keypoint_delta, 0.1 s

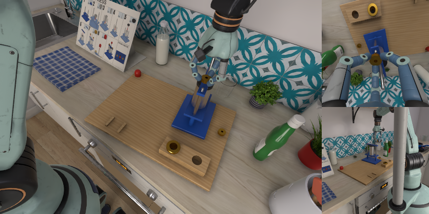R 152 315 383, 0 100 0, -33 0 94, 24, tips 0 -19 146, 17 11 147, -17 10 146. Base. Camera 590, 4 77 64, 100 -5 0

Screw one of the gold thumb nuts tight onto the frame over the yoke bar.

R500503500495500514505500486t500510495i485493493m514492493 B500500500
